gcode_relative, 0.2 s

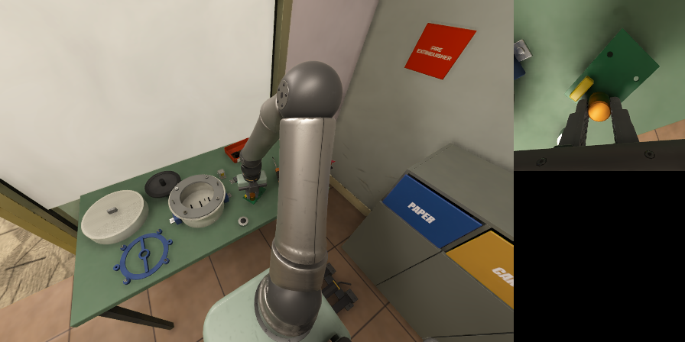R 422 -113 65, 0 0 -100, -32 -95 0, 24. Base. Camera 2 110 723, 59 -34 -73, -50 -86 0

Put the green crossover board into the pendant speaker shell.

G91 G1 X10.8 Y-0.4 Z42.8 A-0.1 B-0.1 C-6.9 S0.0
